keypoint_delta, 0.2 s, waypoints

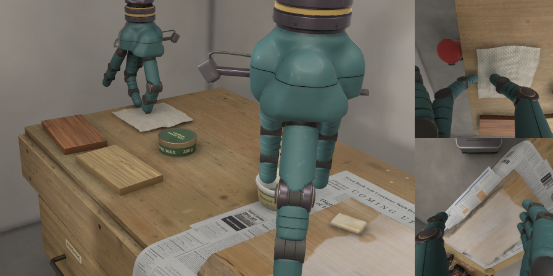R 116 365 615, 0 100 0, 17 0 99, 202, tips 0 -119 232, 37 116 235, 0 116 235, -37 116 235. L -173 568 1555, 1 100 -1, 55 -1 -84, 30, tips 0 31 232, 37 -165 206, 0 -28 234, -37 -165 206. Camera 598, 1 40 92, 100 -3 0

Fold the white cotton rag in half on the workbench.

R500500500499501500499500500 L500504500501500500501500500t500499499i500501500m500500500r500501500
